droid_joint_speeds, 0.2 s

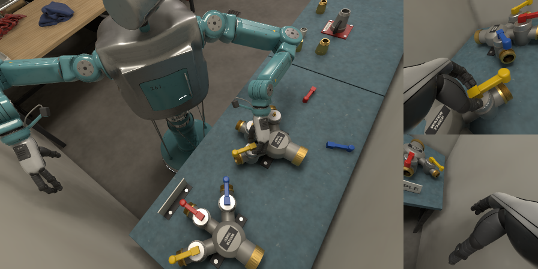R joints 50 106 -22 126 -87 66 -149, 403 -411 305, 0 0 -100, 100 0 0, 96, tips 15 -12 123, 21 106 124, 4 106 125. L joints 55 66 -55 126 49 -63 64, 481 234 119, 0 -26 -97, -100 0 0, 30, tips 15 -24 124, 23 -70 125, 8 -70 125. Torso joints 278. Base. Camera 795 8 878, -50 7 -86, 33 94 -12

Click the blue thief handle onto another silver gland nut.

[0.00, 0.00, 0.00, 0.00, 0.00, 0.00, 0.00, 0.00, 0.000, 0.000, 0.000, 0.000, 0.000, 0.000, 0.000, 0.000, 0.000, 0.02, 0.00, 0.01, 0.01, 0.02, -0.02, 0.00, 0.63, 0.000, 0.000, 0.000, 0.000, 0.000, 0.000, 0.000, 0.000, 0.000, 0.000, 0.000, 0.000, 0.00]
